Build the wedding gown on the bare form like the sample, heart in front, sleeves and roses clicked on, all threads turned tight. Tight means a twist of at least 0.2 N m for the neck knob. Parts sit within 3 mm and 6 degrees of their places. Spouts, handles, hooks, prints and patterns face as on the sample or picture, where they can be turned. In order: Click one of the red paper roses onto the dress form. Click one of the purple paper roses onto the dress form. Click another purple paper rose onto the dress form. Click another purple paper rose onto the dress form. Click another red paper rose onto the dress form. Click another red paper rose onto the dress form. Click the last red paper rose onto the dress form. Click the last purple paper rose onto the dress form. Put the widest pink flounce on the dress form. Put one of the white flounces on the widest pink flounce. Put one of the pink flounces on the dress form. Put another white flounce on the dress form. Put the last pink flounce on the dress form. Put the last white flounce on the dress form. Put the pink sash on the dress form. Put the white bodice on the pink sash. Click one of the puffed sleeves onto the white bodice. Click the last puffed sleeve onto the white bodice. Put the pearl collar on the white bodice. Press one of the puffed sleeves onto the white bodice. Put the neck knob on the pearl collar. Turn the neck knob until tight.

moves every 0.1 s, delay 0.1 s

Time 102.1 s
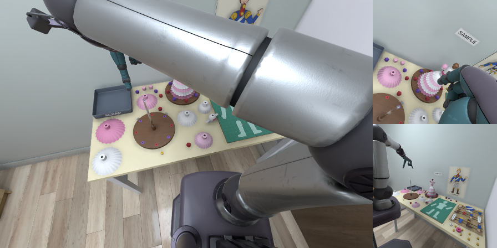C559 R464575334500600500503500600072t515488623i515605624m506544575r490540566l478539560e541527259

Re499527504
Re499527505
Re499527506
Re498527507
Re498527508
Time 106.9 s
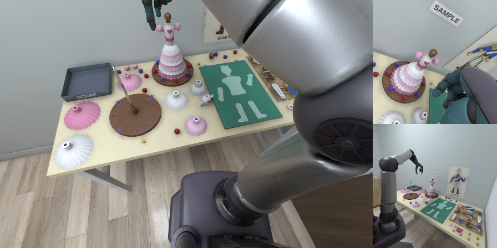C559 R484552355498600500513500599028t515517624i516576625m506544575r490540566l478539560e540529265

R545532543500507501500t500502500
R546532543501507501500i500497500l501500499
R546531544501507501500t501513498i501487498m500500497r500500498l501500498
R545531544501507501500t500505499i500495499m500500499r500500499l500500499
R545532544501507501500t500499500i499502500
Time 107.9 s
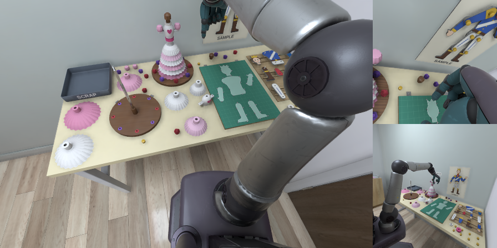C559 R522579393495600501533500594021t515521624i515572625m506544574r490540566l478539560e544531279

R544532543501507501500
R545532543501507501500e514517539
R545532543501507501500
R544532543501507501500
R544533543501508501500
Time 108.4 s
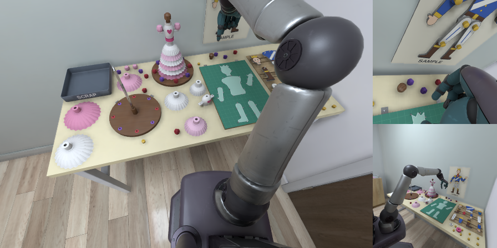C559 R540593412494600502543501591022t515521624i515572625m506544574r490540566l478539560e549538295

R544533543502507501500
R544533543502507501500
R544534543501507501500
R543534543501507501500
R541534541501507501500
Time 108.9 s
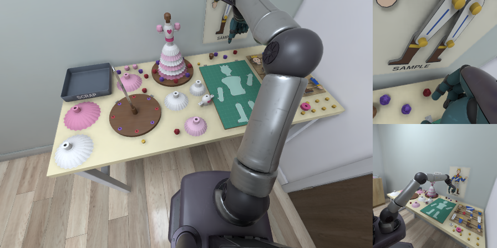C559 R559608431492600504552501586022t515521624i515572625m506544574r490540566l478539560e554550313

R539532538502507501500
R531528530
R522522521501504500500
R512513511
R505506504
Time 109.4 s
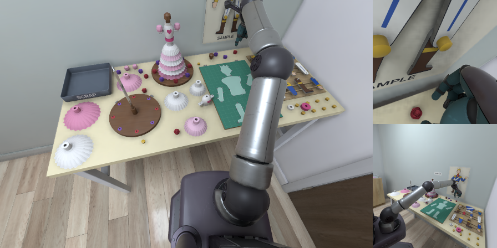C559 R572620445492599505558501581022t515521624i515572625m506544574r490540566l479539560e557569328

hold
hold
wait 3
R500498499
hold
hold
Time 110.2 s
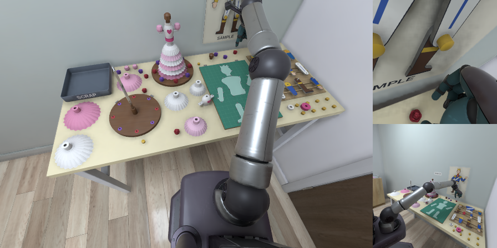C559 R573621446492600506559500581022t515521624i515572625m506544574r490540566l479539560e557571330

R500499498
hold
hold
hold
R499513500
R497526501
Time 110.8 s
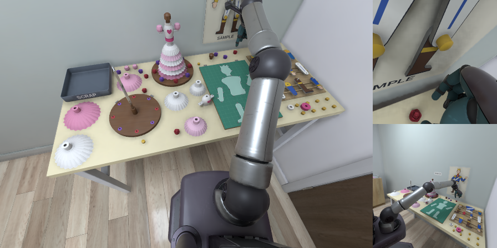C559 R573621445492600506559500581022t515521624i515572625m506544574r490540566l478539560e557571330

R497535501
R497532500t500505500i500496500
R499524499
R499516499t500505500i500496500
Rt500504500i500496500
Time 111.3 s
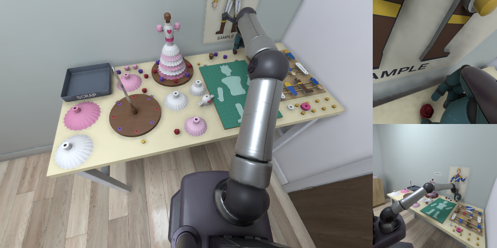C559 R572633446492600506559500581017t515525624i515569625m506544574r490540566l478539560e557572330

Rt500503500i500496500
Rt500503500i500496500
Rt500504500i500496500
Ri500496500
Rt500501500i500498500
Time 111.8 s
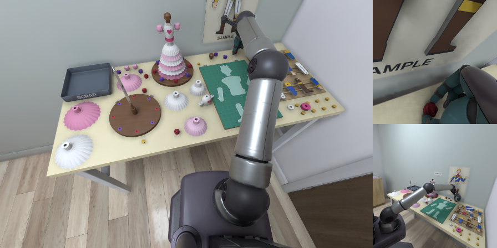C559 R572635446492600506559500581010t516529624i515565625m506544574r490540566l478539560e557573331

Rt500507498i501493498m500500498r500500498l500500499
Rt501513496i502487496m500500497r500500497l501500497
R499495497t501515495i502485495m500500497
R496487493t501515495i502484495m500500497r500500497l501501497
R489480484500498500500m500500497r500500497e502478485
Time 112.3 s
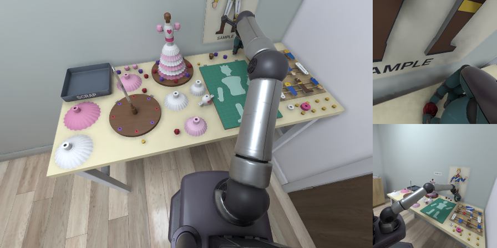C559 R572635446492600506559500581007t515531624i516563625m506544572r490540564l479539557e557573331

R479477472500494500500m500500497l500500498
R470477461500491500500m500500497r500500497l500500498
R462479453500490500500
R458482449500490500500m500500497r500501497l500501498
R456484448500489500500
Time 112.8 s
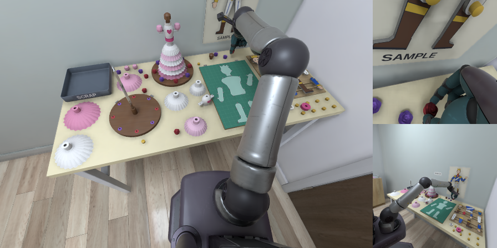C559 R563626434492600505552500585007t515531624i515562625m506544567r490540560l479540554e557557319

R455485448500489500500m500500497r500501498l500501498
R454487449500489501500
R453488449499489501500
R453489449499489500500m500501499r500501499l500501499
R452489450499489500500
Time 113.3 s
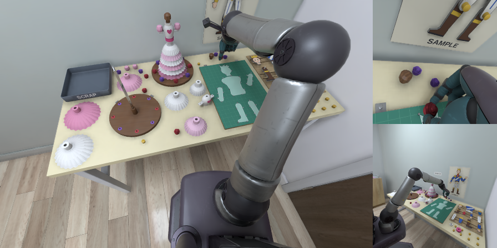C559 R543620413491599504538499592007t515531624i515562625m506544564r490541557l478541552e552541300

R452491451500489500500
R451492451500489500500r499502499
R451493451499489500500
R451494452499489500500
R450495453499489501500
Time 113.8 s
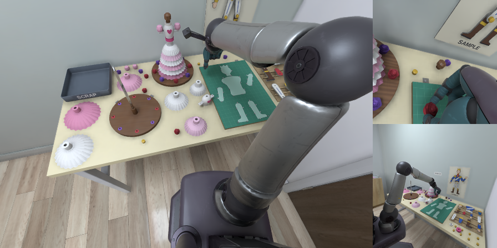C559 R522616392491600503523499597008t515531624i515562625m506545563r490543556l478542551e546533284

R450497453500489501500
R449498453500489500500
R449500453500489500500
R449501453500489500500
R449504453499489500500
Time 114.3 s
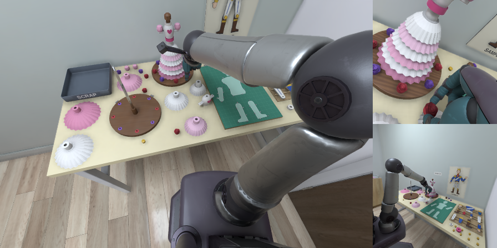C559 R500615373490600501507499600008t515531624i515562625m506545563r490543556l478542551e542529271

R449506453499488500500
R450509455499489500500
R453512456500489501500
R460514462500491501500
R470514471500493501500
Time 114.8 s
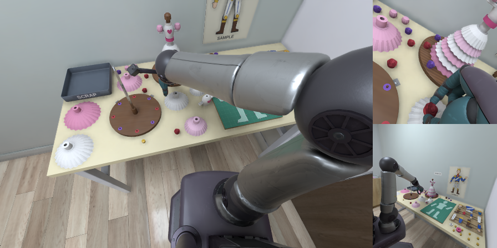C559 R479619353491600499490500600008t515531624i515562625m506545563r490543556l478542551e541529265

R481511481500495500500
R491506490
hold
hold
hold
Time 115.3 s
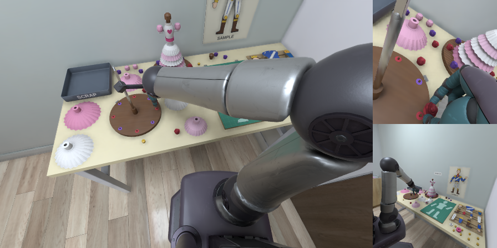C559 R470623345490600499483500599008t515531624i515562625m506545563r490543556l478542551e540529266

hold
hold
R501500500
R502500500
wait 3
R501506499
R500513499
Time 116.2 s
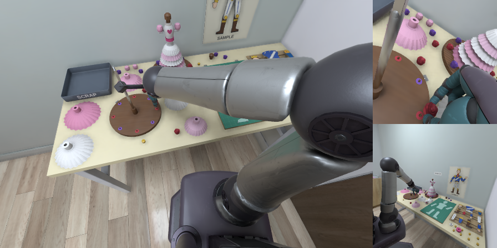C559 R470623345490600499483500599008t515531624i515562625m506545563r490543556l478542551e540529266

R500517499
R500517500e500502514
R501514499
R501511499
R501509499
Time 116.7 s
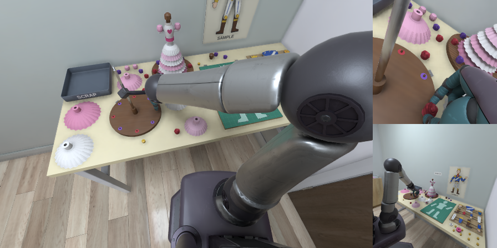C559 R470630345490600498483500599008t515531624i515562625m506545563r490543556l478542551e539529271

R501508500
R501508500
R501508499
R501508499
hold
